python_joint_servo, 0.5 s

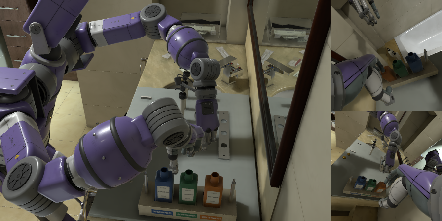R joints 116 59 -60 82 111 -92 -41, 520 -275 345, 0 0 -100, 34 94 0, 50, tips 15 14 124, 23 79 125, 7 79 126, -10 40 66. L joints 133 16 -111 76 128 -45 -32, 561 -68 220, 0 1 -100, -22 98 1, 31, tips 16 -15 109, 16 -78 108, 6 -44 74, -10 -40 66. Torso joints 413. Base. Camera 570 -843 921, -12 79 -60, 99 15 0
right.servo_j([2.026, 1.027, -1.041, 1.438, 1.945, -1.600, -0.715])
right.gripper.move(0.050)
right.move_thumb(0.015, 0.014, 0.124)
right.move_index(0.023, 0.079, 0.125)
right.move_middle(0.007, 0.079, 0.126)
right.move_ring(-0.010, 0.040, 0.066)
left.servo_j([2.319, 0.279, -1.936, 1.319, 2.225, -0.791, -0.555])
left.gripper.move(0.031)
left.move_thumb(0.016, -0.015, 0.109)
left.move_index(0.016, -0.078, 0.108)
left.move_middle(0.006, -0.044, 0.074)
left.move_ring(-0.010, -0.040, 0.066)
torso.move(0.413)
base.move(0.000, 0.000, 0.000)

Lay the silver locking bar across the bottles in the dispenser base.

right.servo_j([2.031, 1.027, -1.041, 1.438, 1.945, -1.603, -0.714])
right.move_ring(-0.010, 0.041, 0.065)
left.servo_j([2.479, 0.431, -2.158, 1.501, 2.110, -0.594, -0.156])
left.gripper.move(0.029)
left.move_thumb(0.015, -0.016, 0.107)
left.move_middle(0.006, -0.044, 0.073)
left.move_ring(-0.010, -0.040, 0.065)
torso.move(0.412)
